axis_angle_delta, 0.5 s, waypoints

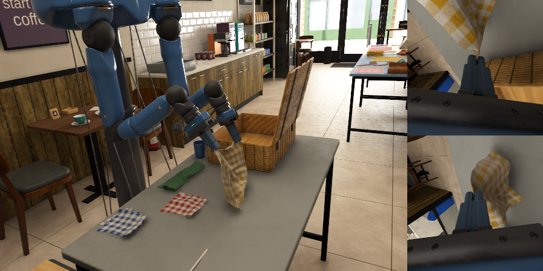R 501 -168 1035, 61 4 -79, -79 -3 -61, 2. L 493 35 990, 44 -3 -90, -71 60 -37, 2. Base. Camera 996 -1052 1451, -49 80 -34, 87 49 -7

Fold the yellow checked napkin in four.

right position: 1.1 -0.1 3.5; rotation: -0.02 -0.98 -0.21 7.0; gripper: 0.0
left position: 0.8 1.3 3.8; rotation: -0.43 -0.42 0.80 19.0; gripper: 0.0
base: 0.0 0.0 0.0
